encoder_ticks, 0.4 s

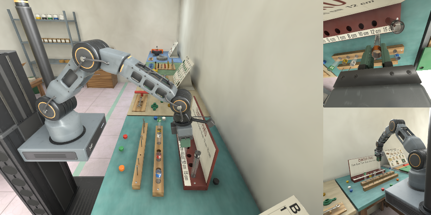R joints 14 39 80 3 51 -15, 611 -129 960, 17 0 -99, -1 -100 0, 21. Torso joints 493. Base. Camera 496 -596 1388, 3 87 -50, 100 -2 2
2206,2489,2963,2079,2633,1883,21,493,0,0,2048

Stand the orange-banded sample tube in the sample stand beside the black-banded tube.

2187,2587,2829,2074,2666,1905,17,493,0,0,2048
